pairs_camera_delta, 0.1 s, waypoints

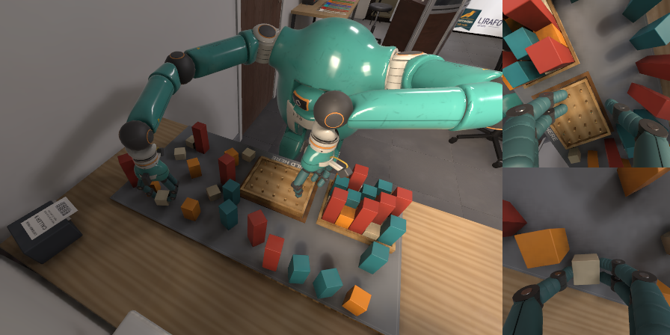R -278 85 723, -2 68 73, 100 3 0, 33, tips 0 -25 145, 12 24 146, -12 24 146. L 153 49 618, -2 68 73, -79 44 -43, 55, tips 0 36 146, 12 -35 147, -12 -35 147. Base. Camera 1406, 2 -68 -73

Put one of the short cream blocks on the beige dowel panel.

R: position x=+29 y=-30 z=-39 rotation rx=+0.0 ry=-3.1 rz=-3.3 grip=-14 thumb thumb_x=+0 thumb_y=+17 thumb_z=-5 index index_x=+0 index_y=-13 index_z=-4 middle middle_x=+0 middle_y=-13 middle_z=-4 | L: position x=+0 y=+0 z=+0 grip=-1 thumb thumb_x=+0 thumb_y=+0 thumb_z=+0 index index_x=+0 index_y=+0 index_z=+0 middle middle_x=+0 middle_y=+0 middle_z=+0 | base forward=+0 left=+0 turn_left=+0.0
